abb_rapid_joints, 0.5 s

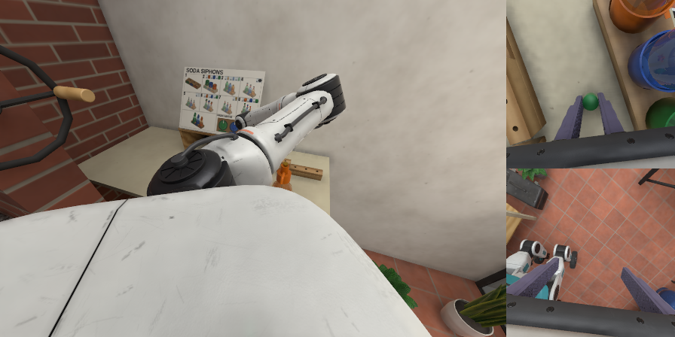R joints 18 109 14 129 -55 102 -138, 264 -352 298, 0 0 -100, 0 -100 0, 128. L joints 102 33 110 94 84 72 16, 205 634 33, 13 -11 -99, -65 -76 -1, 30. Torso joints 312. Base. Head 79 38. Camera 86 85 533, 15 77 -62, 98 -19 0
T_ROB_R: MoveAbsJ [18.0,108.8,13.9,128.5,-55.0,102.3,-138.3], vmax, fine, tool0;
T_ROB_R: g_MoveTo 128.0;
T_ROB_L: MoveAbsJ [102.4,32.6,110.4,93.9,83.6,71.9,15.6], vmax, fine, tool0;
T_ROB_L: g_MoveTo 30.1;
Set_torso [312.0];
Set_base [0.0,0.0,0.0];
Set_head [79.1,38.3];

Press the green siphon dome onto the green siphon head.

T_ROB_R: MoveAbsJ [18.1,108.7,13.9,128.5,-55.0,102.4,-138.3], vmax, fine, tool0;
T_ROB_L: MoveAbsJ [113.4,26.6,92.0,96.8,72.6,85.1,12.8], vmax, fine, tool0;
T_ROB_L: g_MoveTo 18.2;
Set_base [-0.1,0.0,0.0];
